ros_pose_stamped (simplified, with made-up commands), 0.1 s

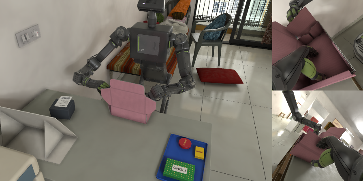R 494 -153 877, 8 65 -76, 9 75 65, 56, tips 15 14 125, 21 84 126, 4 86 125, -12 89 122, -27 88 109. L 510 71 797, 1 -1 -100, -3 100 -1, 79, tips 15 2 124, 21 -92 126, 4 -92 125, -13 -93 121, -28 -95 107. Base. Camera 1591 382 1703, -80 -25 -55, -31 95 3
right_pose: {position: {x: 0.4943, y: -0.1533, z: 0.8771}, orientation: {x: 0.055, y: 0.936, z: 0.348, w: 0.024}}
right_gripper: {position: 0.0556}
right_thumb: {thumb_x: 0.0154, thumb_y: 0.0143, thumb_z: 0.1254}
right_index: {index_x: 0.0207, index_y: 0.0842, index_z: 0.1260}
right_middle: {middle_x: 0.0044, middle_y: 0.0856, middle_z: 0.1254}
right_ring: {ring_x: -0.0121, ring_y: 0.0893, ring_z: 0.1218}
right_little: {little_x: -0.0271, little_y: 0.0882, little_z: 0.1094}
left_pose: {position: {x: 0.5102, y: 0.0708, z: 0.7965}, orientation: {x: -0.017, y: 1.000, z: -0.007, w: 0.006}}
left_gripper: {position: 0.0788}
left_thumb: {thumb_x: 0.0154, thumb_y: 0.0017, thumb_z: 0.1242}
left_index: {index_x: 0.0210, index_y: -0.0920, index_z: 0.1258}
left_middle: {middle_x: 0.0044, middle_y: -0.0923, middle_z: 0.1249}
left_ring: {ring_x: -0.0128, ring_y: -0.0934, ring_z: 0.1214}
left_little: {little_x: -0.0278, little_y: -0.0951, little_z: 0.1069}
base: {forward: 0.0000, left: 0.0000, turn_left: 0.000}

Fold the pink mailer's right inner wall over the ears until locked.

right_pose: {position: {x: 0.5095, y: -0.1191, z: 0.8791}, orientation: {x: 0.036, y: 0.936, z: 0.346, w: 0.050}}
right_gripper: {position: 0.0779}
right_thumb: {thumb_x: 0.0150, thumb_y: 0.0005, thumb_z: 0.1240}
right_index: {index_x: 0.0207, index_y: 0.0932, index_z: 0.1252}
right_middle: {middle_x: 0.0034, middle_y: 0.0946, middle_z: 0.1254}
right_ring: {ring_x: -0.0131, ring_y: 0.0940, ring_z: 0.1218}
right_little: {little_x: -0.0276, little_y: 0.0952, little_z: 0.1073}
left_pose: {position: {x: 0.5086, y: 0.0729, z: 0.7827}, orientation: {x: -0.016, y: 1.000, z: -0.015, w: 0.002}}
left_gripper: {position: 0.0638}
left_thumb: {thumb_x: 0.0154, thumb_y: -0.0043, thumb_z: 0.1252}
left_index: {index_x: 0.0210, index_y: -0.0910, index_z: 0.1258}
left_middle: {middle_x: 0.0040, middle_y: -0.0934, middle_z: 0.1251}
left_ring: {ring_x: -0.0127, ring_y: -0.0936, ring_z: 0.1214}
left_little: {little_x: -0.0277, little_y: -0.0954, little_z: 0.1075}
base: {forward: 0.0000, left: 0.0001, turn_left: 0.000}
